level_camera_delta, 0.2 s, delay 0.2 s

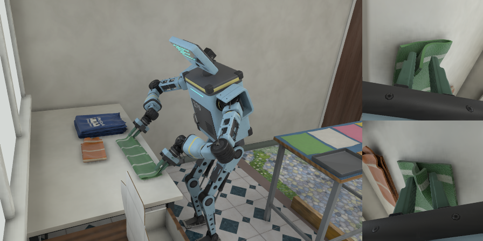R -291 934 1803, -65 70 -30, 64 71 30, 22. L -78 932 1399, -64 70 -31, -63 -71 -30, 22. Base. Camera 1769, 2 40 91, 100 -6 0

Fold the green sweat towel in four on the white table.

R531500514500500500500 L532500516501500500500 B500500500
